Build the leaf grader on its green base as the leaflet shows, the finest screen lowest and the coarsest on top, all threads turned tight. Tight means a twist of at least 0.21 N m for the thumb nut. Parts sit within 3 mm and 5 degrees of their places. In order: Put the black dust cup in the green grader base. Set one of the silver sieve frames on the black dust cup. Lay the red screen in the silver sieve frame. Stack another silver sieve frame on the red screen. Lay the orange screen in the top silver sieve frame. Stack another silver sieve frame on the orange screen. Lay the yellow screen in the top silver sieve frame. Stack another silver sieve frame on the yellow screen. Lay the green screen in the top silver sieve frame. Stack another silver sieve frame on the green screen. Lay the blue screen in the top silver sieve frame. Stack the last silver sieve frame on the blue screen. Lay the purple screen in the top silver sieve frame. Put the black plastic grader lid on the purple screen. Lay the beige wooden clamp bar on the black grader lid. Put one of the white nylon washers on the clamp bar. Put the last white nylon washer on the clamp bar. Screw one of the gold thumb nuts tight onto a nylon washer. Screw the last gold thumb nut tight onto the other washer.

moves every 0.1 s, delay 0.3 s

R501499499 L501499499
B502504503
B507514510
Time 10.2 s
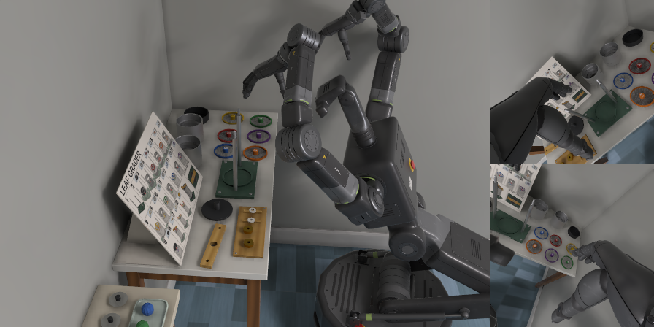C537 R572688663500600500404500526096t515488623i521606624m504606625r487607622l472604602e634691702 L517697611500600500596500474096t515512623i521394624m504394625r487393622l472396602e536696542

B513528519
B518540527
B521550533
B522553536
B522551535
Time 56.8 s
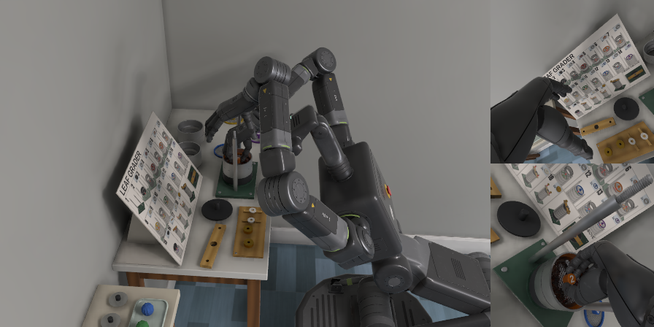C537 R494760615497599512402500478016t515532624i521563625m504563625r487558622l472560609e565704679 L491697553500600500600500492096t515512623i521394624m504394625r487393622l472396602e523696489

R501497499i500502500m500502500r500507500
R501490499t500498500
R500482500
R495474500
R487471501t500496500i500504500m501504500r500503500l501503500
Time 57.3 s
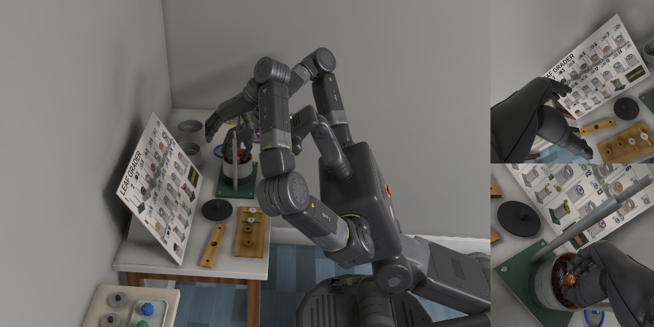C537 R494760615497599512402500478024t515527624i521566625m503567625r487567622l472569609e565704679 L491697553500600500600500492096t515512623i521394624m504394625r487393622l472396602e523696489

R472473506t500490500i500510500m501509500r500509500l501509500
R461481512500501500500t500485500i500514500m500514500r500513500l501511500
R456491522499502500500t500482500i500517500m500517500r500517500l500517499
R458499531499504500500t500482500i500518500m500518500r500517500l500516498
R463505539498506500500t501482501i500516501m500518500r500517500l499516496
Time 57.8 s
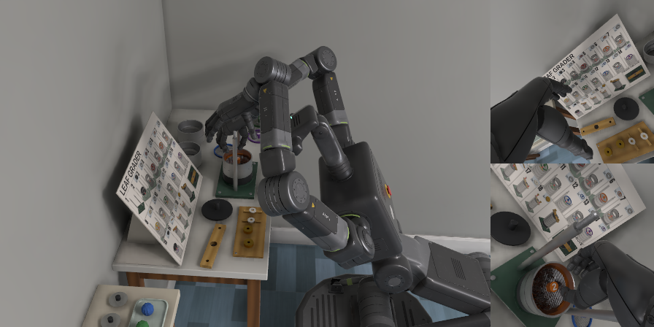C537 R488749616497599512402500478033t515523624i521571625m504571625r487572622l473574609e564702676 L491697553500600500600500492096t515512623i521394624m504394625r487393622l472396602e523696489

R469508543497508501500t501482500i500517500m500518500r500517500l500513495
R474510546496509501500t501482496i500517496m500517497r500516498l500513493
R477510548496510501500t500487495i500514495m500514496r500515496
R478510549496510500500t500491496i500508496m500508497
R478510549497510500500l500504497
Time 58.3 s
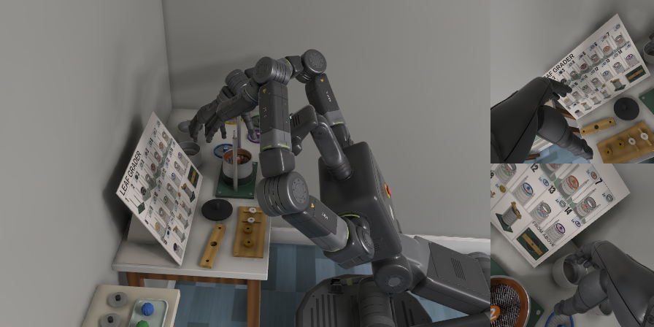C537 R468749632499600509401500486089t515495625i521598626m504599626r487598622l472598606e557706678 L491697553500600500600500492096t515512623i521394624m504394625r487393622l472396602e523696489

R478511548497509500500l500503498
R479511548498507500500
R479510547498505500500l499503498
R481509543499503501500t500501500
R485507534500502501500
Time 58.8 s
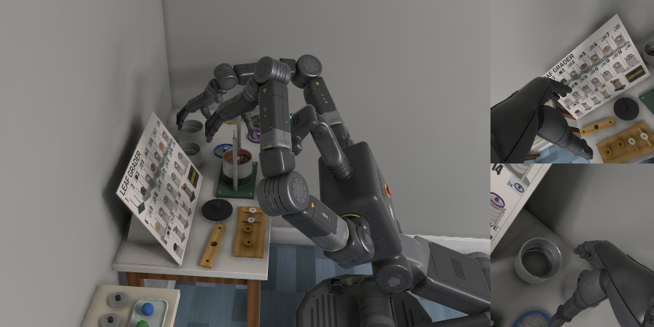C537 R456755657500600502400500503096t515481620i521611621m504612622r487613618l473607600e555714683 L491697553500600500600500492096t515512623i521394624m504394625r487393622l472396602e523696489

R491504522
R496500509
hold
R501498499
hold
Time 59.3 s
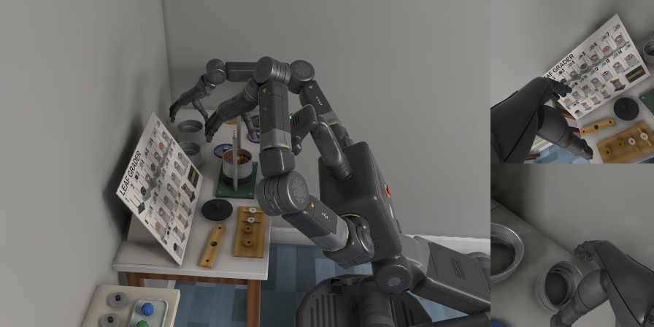C537 R448760677500600499400500508096t515482620i521611621m504612622r487613618l472610598e550720684 L491697553500600500600500492096t515512623i521394624m504394625r487393622l472396602e523696489

hold
R501502499
R501508499
R501515499
R501518499t500501500i500501500l500498501
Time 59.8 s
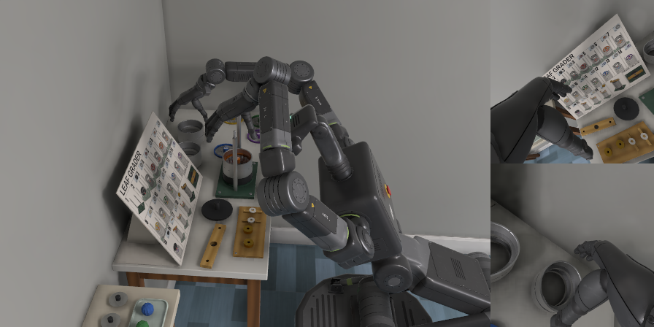C537 R447760678500600500400500508096t515482620i521611621m504612622r487613618l472610598e549720684 L491697553500600500600500492096t515512623i521394624m504394625r487393622l472396602e523696489

R501517499t500506503i500495503m500494503r500494503l500491506
R501514499t500511504i500490505m500488503r500489503l500487508
R501509499t500511504i500488505m500488503r500489503l500491506
Rt500510502i500488502m500490501r500491501l501493503
Rt500496498i500500499m500500501r500496501l501501500
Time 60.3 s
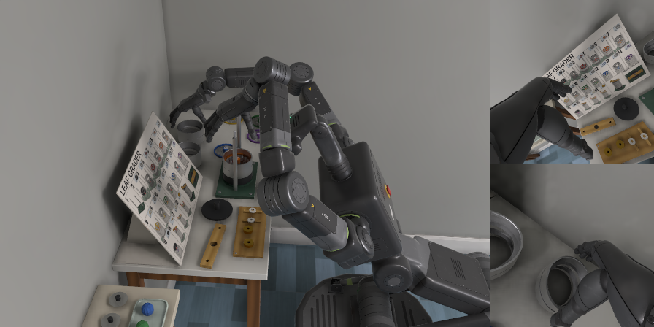C537 R447768678500600500400500508096t515485621i521610622m504609624r487610620l472605602e550722686 L491697553500600500600500492096t515512623i521394624m504394625r487393622l472396602e523696489

Rt500515502i500496501m500495500
Rt501535502i499489503m500490501
Rt501547500i499478504m500486500
Ri499477503r501493501l499502499
Rt501550499i499469502m501477499l499498501
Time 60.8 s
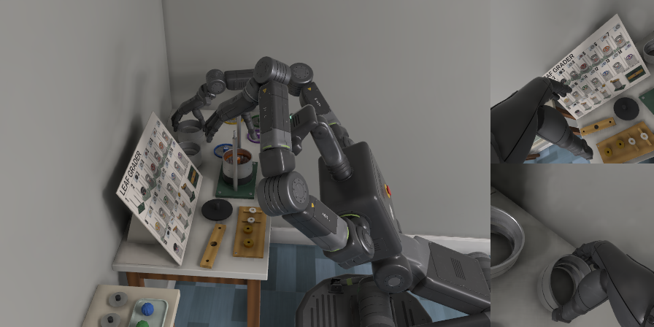C537 R447770678500600500400500508095t516492623i521602625m504602625r487600622l473597606e550723686 L491697553500600500600500492096t515512623i521394624m504394625r487393622l472396602e523696489

R500496499t501550498l500495502
R501491499
R502481498t501553498i499473502
R503470494
R509463482
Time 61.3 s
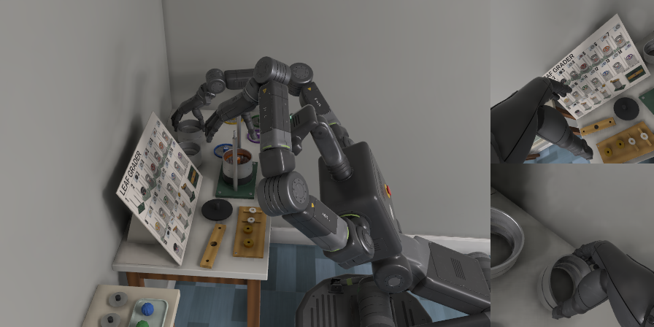C537 R447770678500600500400500508093t516492624i522599626m503601625r487599622l473593608e550723686 L491697553500600500600500492096t515512623i521394624m504394625r487393622l472396602e523696489

R515462470e505486494
R521469458
R524479451
R526484448
R526487448
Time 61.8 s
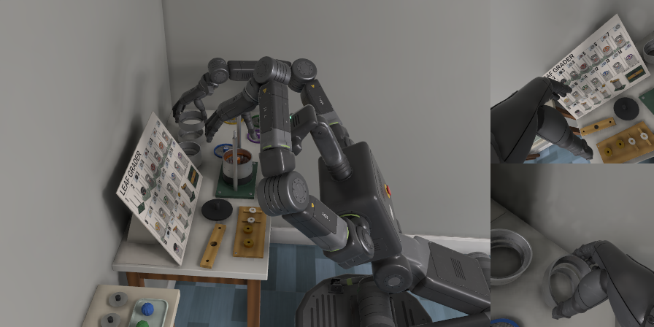C537 R451755670500600500400500508093t516492624i522599626m504601625r487599622l473590609e552718684 L491697553500600500600500492096t515512623i521394624m504394625r487393622l472396602e523696489

R526488447
R527489447
R527489447
R527490448
R531491449e502484484
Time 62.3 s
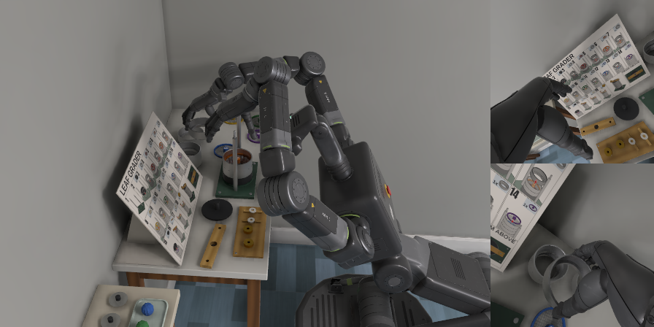C537 R463748644500600500400500508093t516493624i522599626m504601625r487599622l473590609e557709680 L491697553500600500600500492096t515512623i521394624m504394625r487393622l472396602e523696489

R536493453e501491491
R543498463e506496498
R545502475
R539505486
R527504494
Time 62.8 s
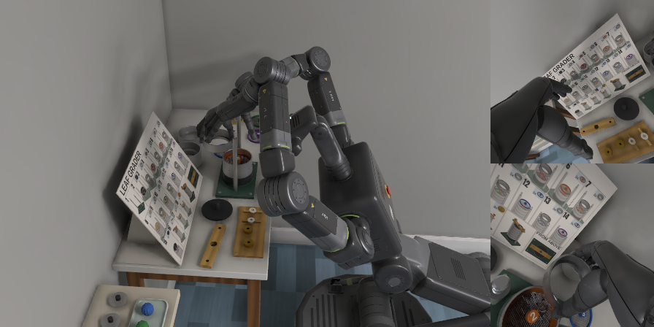C537 R479745619500600500400500508093t516493624i522599626m504601625r487599622l473590609e559701673 L491697553500600500600500492096t515512623i521394624m504394625r487393622l472396602e523696489

R514503498
hold
hold
hold
hold
